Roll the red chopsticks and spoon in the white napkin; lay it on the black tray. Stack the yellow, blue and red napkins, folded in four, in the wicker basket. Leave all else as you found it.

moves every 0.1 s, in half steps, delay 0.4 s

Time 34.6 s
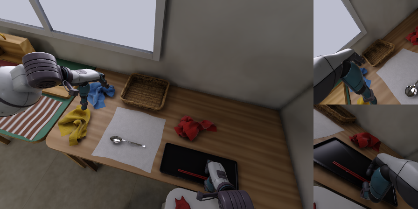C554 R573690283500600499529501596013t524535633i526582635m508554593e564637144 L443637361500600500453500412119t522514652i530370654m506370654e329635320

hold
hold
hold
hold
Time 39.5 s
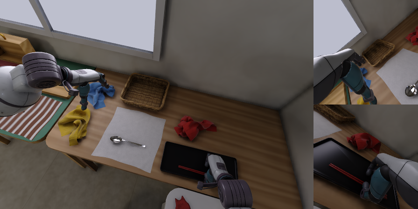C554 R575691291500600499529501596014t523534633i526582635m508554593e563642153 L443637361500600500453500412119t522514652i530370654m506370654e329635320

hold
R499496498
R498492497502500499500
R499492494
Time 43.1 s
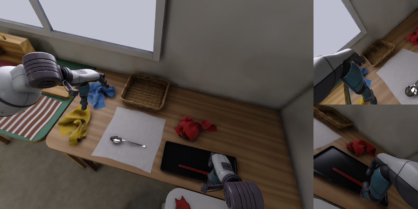C554 R574677288500600500529500596014t524534634i526582635m508554593e565636149 L443637361500600500453500412119t522514652i530370654m506370654e329635320

Rt500467519i501537518m497531550
Rt501459513i503536511m497559553
Rt499468504i505526501m499569534
Rt497483498m500540513
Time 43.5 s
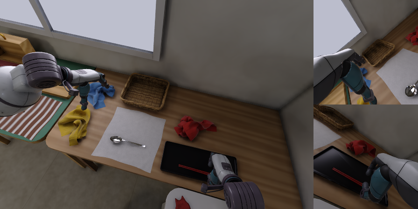C554 R574677288500600500529500596017t524532636i525585640m508554596e565636149 L443637361500600500453500412119t522514652i530370654m506370654e329635320

Rm500522501
Rm500509499
Rt499506501i501496501m500500499
Rt500510502i501492501m500493500
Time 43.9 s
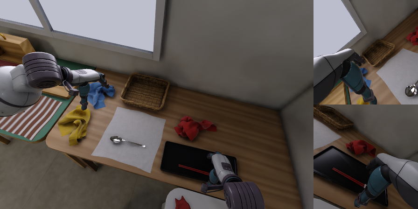C554 R574677288500600500529500596112t524490653i528627654m506616655e565636149 L443637361500600500453500412119t522514652i530370654m506370654e329635320

R500502500t500512501i500489501m500489500
Rt500512501i500490500m500489500
R500504500t500511500i500490500m500489500
Rt500511500i500490500m500489500
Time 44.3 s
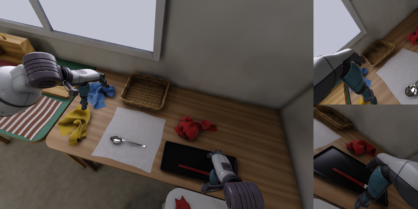C554 R574677288500600500529500596116t521490652i530627654m506626654e565636149 L443637361500600500453500412119t522514652i530370654m506370654e329635320

R500502500t500511500i500489500m500489500
R500502500t500511500i500489500m500489500
Rt500510500i500489500m500489500
R500502500t500509500i500489500m500489500
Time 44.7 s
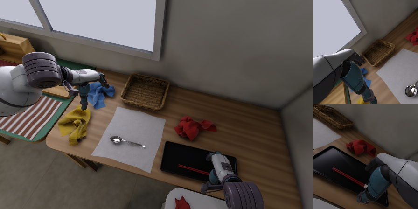C554 R574678288500600500529500596088t522504653i530613655m506612655e565636149 L443637361500600500453500412119t522514652i530370654m506370654e329635320

R500502500t500509500i500489500m500488500
R500504500t500509500i500489500m500488500
Rt500509500i500489500m500489500
R500502500t500510500i500494500m500495500
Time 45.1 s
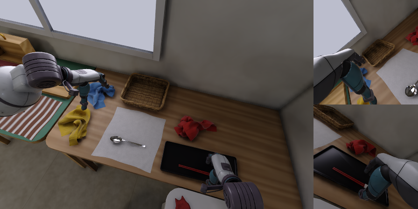C554 R574678288500600500529500596061t522517653i530599655m506598655e565636149 L443637361500600500453500412119t522514652i530370654m506370654e329635320

Rt500509500i500494500m500496500
R500502500t500501499i500497499
R500502500t500500499i500498500
R500504500t500502500i500499500m500499500
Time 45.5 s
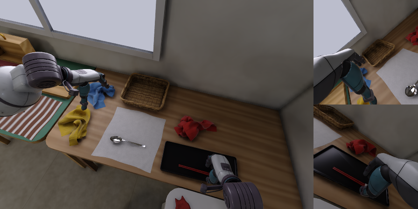C554 R574679288500600500529500596036t522528653i530585655m506584655e565637149 L443637361500600500453500412119t522514652i530370654m506370654e329635320

Rt500504500i500498500m500499500
R500502500t500499501i500499500
R500502500t500501500
hold
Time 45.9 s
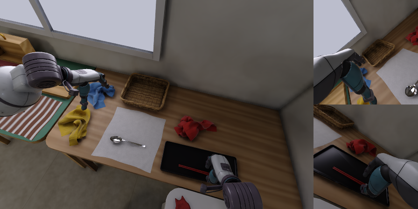C554 R574679288500600500529500596029t522532653i530582655m506581655e565637149 L443637361500600500453500412119t522514652i530370654m506370654e329635320

R500502500
R501502502
hold
R500502500
